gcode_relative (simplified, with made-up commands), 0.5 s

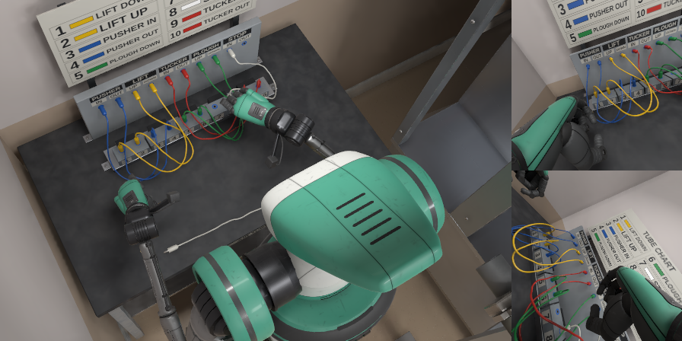R 492 -83 192, 67 -3 -74, 57 67 48, 9, tips 18 30 106, 18 64 108, 7 44 74, -10 40 66, -21 39 60. L 418 225 108, 20 -33 -92, -98 -15 -16, 10, tips 17 -29 107, 17 -65 108, 6 -44 74, -10 -40 66, -21 -39 60. Base. Camera -141 326 1492, 31 -26 -91, -51 -86 7

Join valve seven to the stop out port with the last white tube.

T1 G91 G1 X-56.1 Y-71.8 Z-27.3 A-7.5 B6.2 C-17.4 S9.2
T2 G91 G1 X-36.6 Y0.5 Z-22.8 A17.9 B2.5 C-0.7 S9.5
